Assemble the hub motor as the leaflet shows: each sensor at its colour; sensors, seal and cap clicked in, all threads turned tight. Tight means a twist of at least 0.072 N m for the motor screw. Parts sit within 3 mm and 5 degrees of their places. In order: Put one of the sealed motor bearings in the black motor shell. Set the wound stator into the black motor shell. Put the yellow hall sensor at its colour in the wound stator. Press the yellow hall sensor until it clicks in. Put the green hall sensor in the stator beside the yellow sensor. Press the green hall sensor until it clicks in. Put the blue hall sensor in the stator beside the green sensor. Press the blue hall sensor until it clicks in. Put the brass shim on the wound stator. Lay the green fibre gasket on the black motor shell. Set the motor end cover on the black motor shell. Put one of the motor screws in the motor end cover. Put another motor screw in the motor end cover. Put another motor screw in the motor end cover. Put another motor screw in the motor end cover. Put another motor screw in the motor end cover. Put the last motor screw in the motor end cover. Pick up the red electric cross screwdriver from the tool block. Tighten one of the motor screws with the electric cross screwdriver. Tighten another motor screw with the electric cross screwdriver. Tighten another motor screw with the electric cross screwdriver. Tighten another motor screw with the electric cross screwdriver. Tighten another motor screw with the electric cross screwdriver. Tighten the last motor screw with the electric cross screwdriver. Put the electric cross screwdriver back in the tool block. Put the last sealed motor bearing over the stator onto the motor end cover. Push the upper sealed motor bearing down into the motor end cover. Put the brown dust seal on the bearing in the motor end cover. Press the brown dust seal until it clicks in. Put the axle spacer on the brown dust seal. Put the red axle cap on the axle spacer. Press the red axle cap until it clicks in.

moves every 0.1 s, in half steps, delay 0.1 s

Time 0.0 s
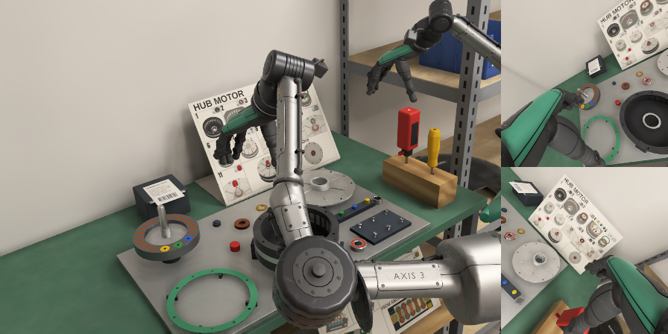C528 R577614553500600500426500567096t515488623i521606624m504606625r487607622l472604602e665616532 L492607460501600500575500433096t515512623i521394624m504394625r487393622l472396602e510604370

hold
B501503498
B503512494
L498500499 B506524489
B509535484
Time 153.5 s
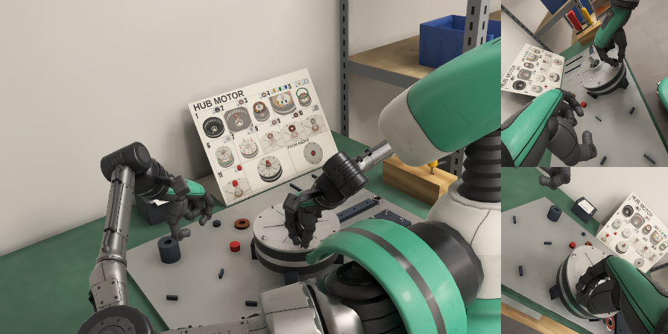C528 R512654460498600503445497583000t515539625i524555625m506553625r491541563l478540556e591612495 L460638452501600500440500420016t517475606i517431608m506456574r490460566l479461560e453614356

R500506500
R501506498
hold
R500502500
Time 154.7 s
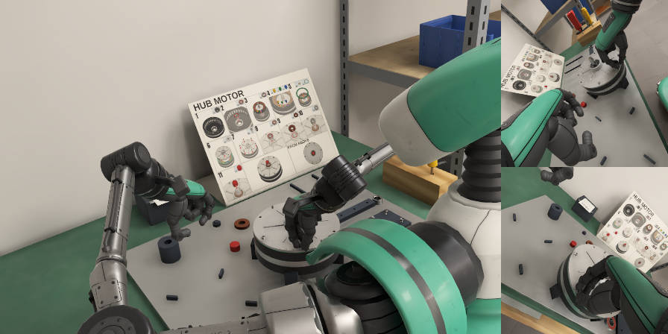C528 R512655460499600503445497583002t515538625i524556626m506554625r491541563l478540556e591612495 L460638452501600500440500420016t517475606i517431608m506456574r490460566l479461560e453614356

R501496498t500498500i500502500m499502500
Rt500497500i500503500m500503500
Rt500494500i500505500m500506500r500500501l500500501
Rt500493500i500506500m500508500r500500502
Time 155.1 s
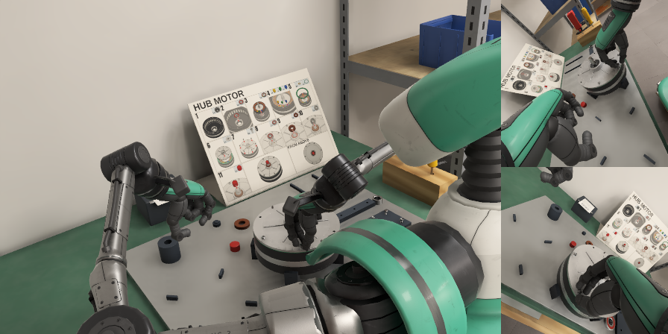C528 R512655460499600503445497583009t515535625i524559626m506557625r491541563l478540556e591612495 L460638452501600500440500420016t517475606i517431608m506456574r490460566l479461560e453614356

Rm500506500l500500502
Rr500500502
R500496500m501501500
R502482501l501499501
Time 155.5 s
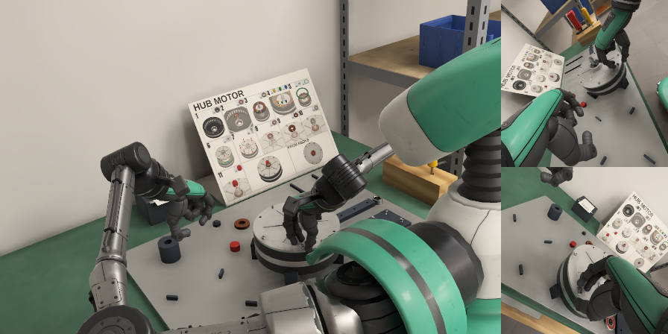C528 R512654460499600503445497583019t515530625i524564626m506563625r491541565l478540558e591612495 L460638452501600500440500420016t517475606i517431608m506456574r490460566l479461560e453614356

R506466505l501499501e509468505
R521462522500496500500e538454513
R540468543500490500500e572468520
R560480565499482502500e615492524
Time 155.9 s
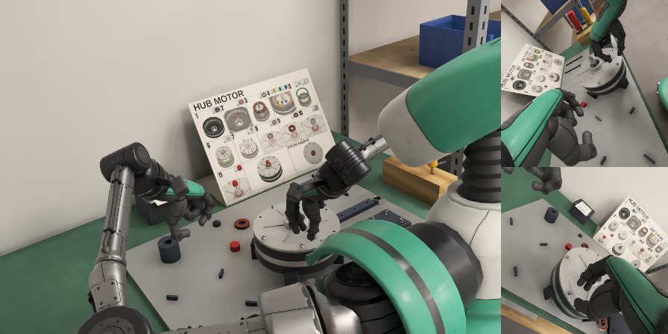C528 R516647464498600503442496581019t515529625i524564626m507563625r491541566l479539559e599605497 L460638452501600500440501420016t517475606i517431608m506456574r490460566l479461560e453614356

R576494581499476502500e647514520
R583506588500470500500e662528504
R583516588500466500500e665528482
R581524587500464500500e660520463
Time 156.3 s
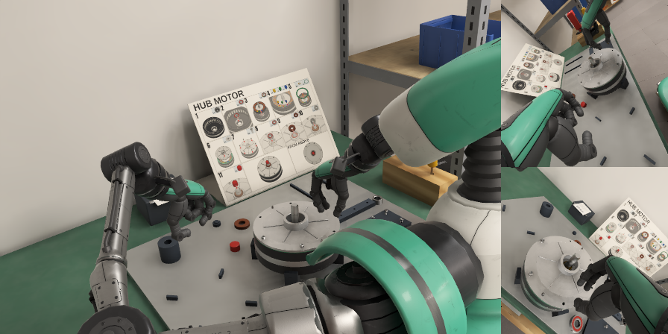C528 R535649485497600502424496565019t515529625i524564626m507564625r491541566l479539559e632610498 L460638452501600500440501420016t517475606i517431608m506456574r490460566l479461560e453614356

R580530586500464500500e643512449
R579540583500466500500
R576548581500468500500
R568558574500472500500
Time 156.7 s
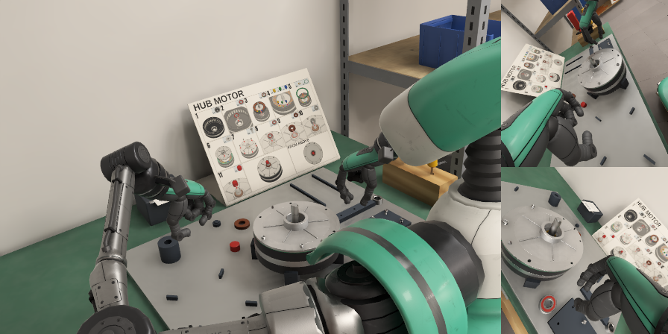C528 R551658502496600501410496544019t515529625i524564626m507564625r491541566l479539559e658612487 L460638452501600500440501420016t517475606i517431608m506456574r490460566l479461560e453614356

R558566565500476500500
R540570546
R522564526
R510548510
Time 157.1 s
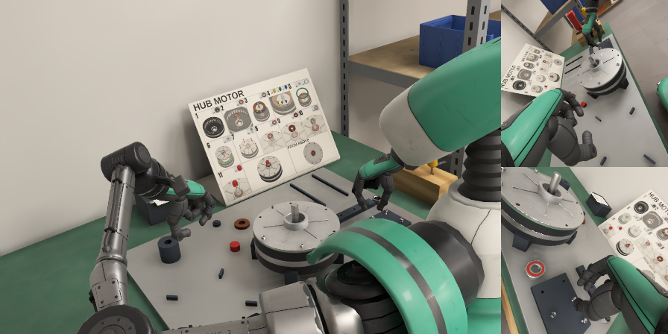C528 R559671510496600501407496537019t515529625i524564626m507564625r491541566l479539559e665614481 L460638452501600500440500420016t517475606i517431608m506456574r490460566l479461560e453614356

R503530503
R501514498
R501508498500498500500
hold
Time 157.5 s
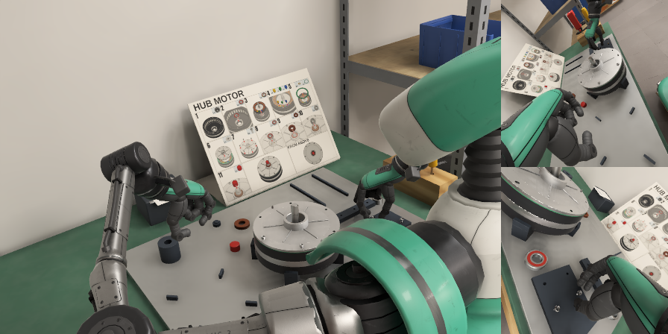C528 R559675511496600501407496536019t515529625i524564626m507564625r491541566l479539559e665614481 L460638452501600500440500420016t517475606i517431608m506456574r490460566l479461560e453614356

hold
R498500499
hold
R500500500
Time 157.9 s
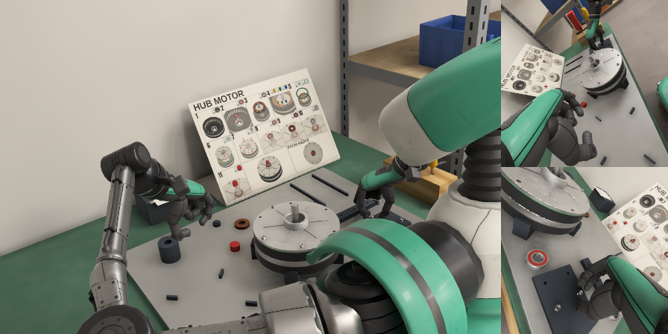C528 R559676511496600501407496536019t515529625i524564626m507564625r491541566l479539559e665614481 L460638452501600500440500420016t517475606i517431608m506456574r490460566l479461560e453614356

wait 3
R500500500501502498500t500506500i500494500m500495500
R500502500
R498502499t500506500i500494500m500495500
R500502500t500506500i500494500m500495500
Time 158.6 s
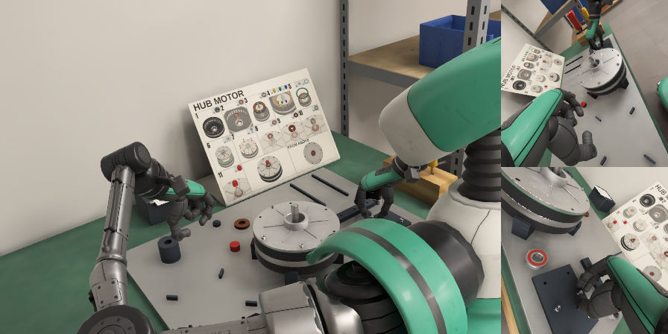C528 R559676511497600501407497537008t515535625i524558626m507559625r491541566l479539559e665615482 L460638452501600500440500420016t517475606i517431608m506456574r490460566l479461560e453614356

Rt500505500i500494500m500495500
Rt500505499i500494499m500495500
R500500500t500501499m500497500
R500502500t500505498i499497499m500499499l500500499
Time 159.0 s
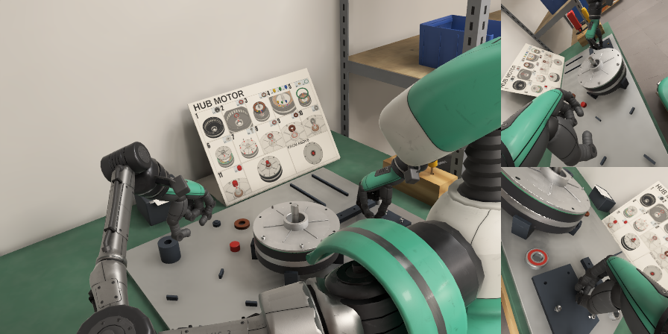C528 R559676511497600501407497537001t515538625i525553626m507555626r491541566l479539559e664615482 L460638452501600500440500420016t517475606i517431608m506456574r490460566l479461560e453614356

R500504500i499499500r499500498
Rt501505499l500501498
R501502498r500500498
hold
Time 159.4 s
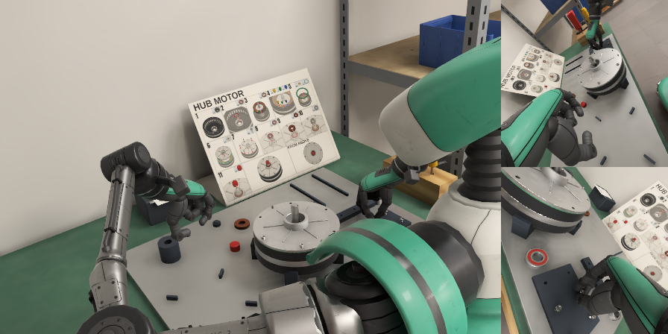C528 R559677511497600501407497537000t515539624i524553626m507555625r490541564l479540557e664615482 L460638452501600500440500420016t517475606i517431608m506456574r490460566l479461560e453614356

hold
R500502500
R500498500
R500482500
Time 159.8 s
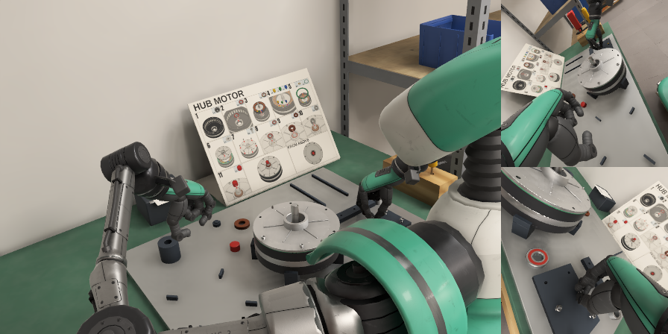C528 R559677511497600501407497537000t515539624i524553626m507556625r490541563l479540557e665615482 L460638452501600500440500420016t517475606i517431608m506456574r490460566l479461560e453614356

R496460499
R478432492
R457414486500502500500t500503499i499497498r500500499l500500499
R433414481500504500500e450488539
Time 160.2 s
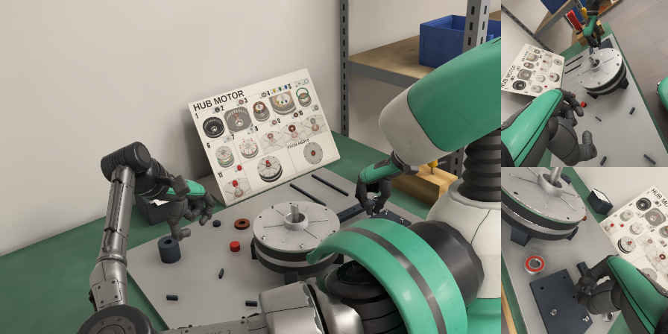C528 R555664509497600501407497537000t515539624i524553626m507556625r490541563l479540557e662613484 L460637452501600500440500420016t517475606i517431608m506456574r490460566l479461560e453614356

R414422476500506500500e421486552
R401432473500506500500e407488553
R395442471500506500500i500499500e395488549
R390448470502506501500e386484541
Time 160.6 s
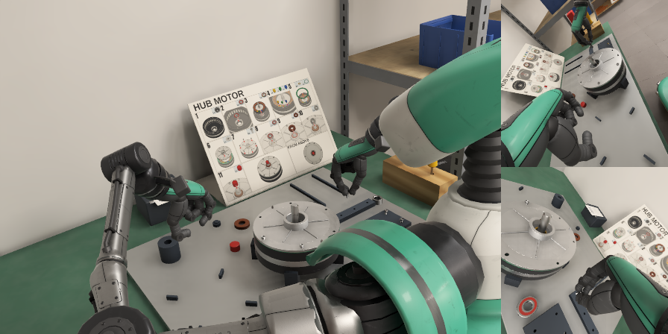C528 R537650505497600501409497541000t515539624i524553625m507556625r490540562l478540556e643610495 L460638452501600500440500420016t517475606i517431608m506456574r490460566l479461560e453614356

R390458467502506501500e381484532
R386466466500506500500e381484522
R385476467500506500500e376484509
R387492467502506501500e385488499
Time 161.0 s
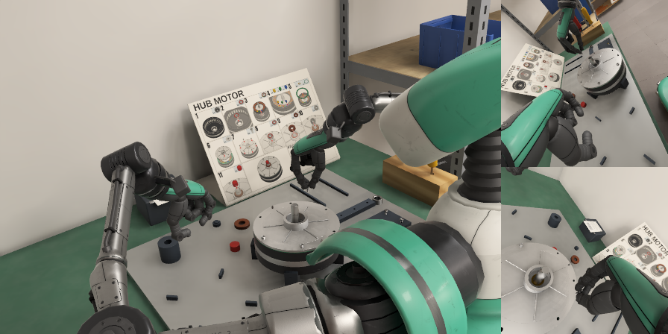C528 R513642498498600501411497545000t515539624i524553626m507556625r490540562l478540556e617607499 L460638452501600500440500420016t517475606i517431608m506456574r490460566l479461560e453614356

R396508469500504503500
R419530475500502503500
R446544484
R472542493
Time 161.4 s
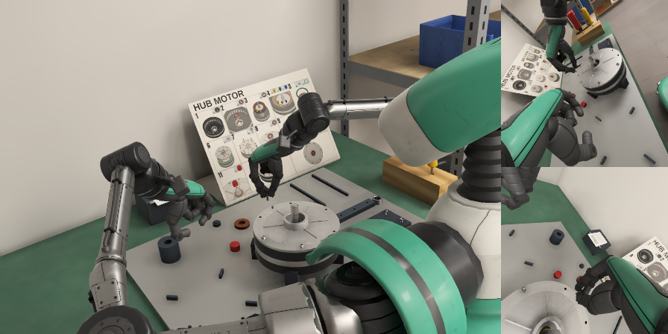C528 R493645492497600502412497547000t515539624i524553626m507555625r490540562l478540556e599608497 L460638452501600500440500420016t517475606i517431608m506456574r490460566l479461560e453614356

R491530498
R500516500
R503508500
hold
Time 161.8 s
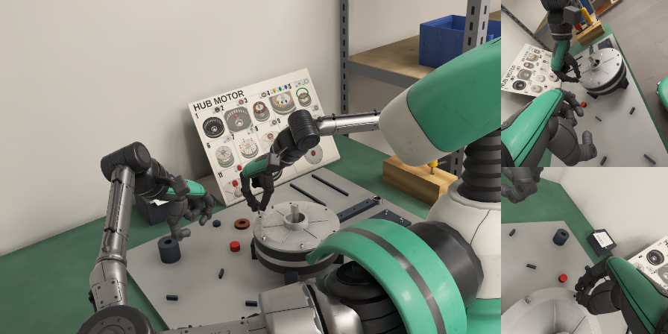C528 R491651491497600502412496547000t515539624i524553626m507555625r490540562l478540556e598610497 L460638452501600500440500420016t517475606i517431608m506456574r490460566l479461560e453614356

R500502500
hold
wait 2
R503502500
R503502503498502499500
